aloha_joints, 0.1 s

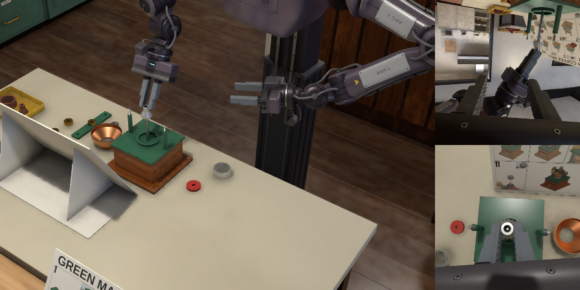R joints 87 40 -98 123 -70 -35 -27, 463 -78 209, 48 13 -87, 25 -97 0, 15. L joints 51 84 -126 136 31 20 32, 283 81 229, 48 -87 -12, 88 48 0, 53. Torso joints 815. Base. Camera 1402 938 1200, -60 -49 -63, -65 76 3
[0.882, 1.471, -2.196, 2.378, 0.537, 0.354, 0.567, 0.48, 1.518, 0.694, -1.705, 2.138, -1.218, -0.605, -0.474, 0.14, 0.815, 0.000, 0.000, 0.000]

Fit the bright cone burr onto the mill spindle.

[0.883, 1.474, -2.196, 2.382, 0.534, 0.354, 0.567, 0.48, 1.552, 0.628, -1.739, 2.122, -1.277, -0.613, -0.299, 0.00, 0.814, 0.000, 0.000, 0.000]
